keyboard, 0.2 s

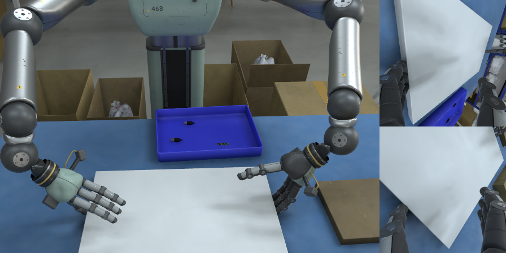R -226 746 653, 62 78 2, 70 -54 -46, 126, tips 0 -74 145, 23 74 147, 0 74 147, -23 74 147. L 188 736 712, -72 70 -3, -70 -72 -4, 126, tips 0 76 145, 23 -71 148, 0 -71 147, -23 -72 147. Camera 1599, 0 60 80, 100 0 0

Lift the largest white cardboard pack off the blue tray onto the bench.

R> a16 s1 x15 thumb 0 -1 1 L> d12 r1 x5 index 0 -1 -1 middle 0 -1 0 ring 0 -1 0
